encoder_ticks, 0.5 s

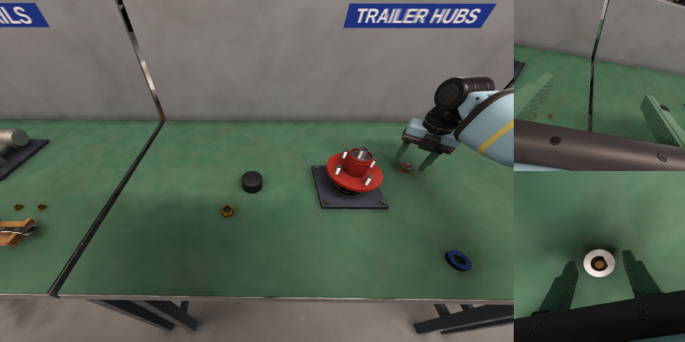R joints 109 42 -70 51 75 -95 -139, 645 -442 32, 1 0 -100, -55 -84 -1, 56. L joints 12 74 89 134 -83 92 27, 330 445 389, 92 -9 -38, -9 -100 2, 110. Torso joints 375. Base. Camera 207 2 428, 70 1 -71, 2 -100 0
3289,2524,1255,2632,2907,970,464,56,2189,2891,3065,3569,1099,3093,2359,110,375,0,0,2048

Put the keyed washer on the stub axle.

3285,2523,1256,2631,2906,975,463,16,2189,2891,3065,3569,1099,3093,2359,110,375,0,0,2048
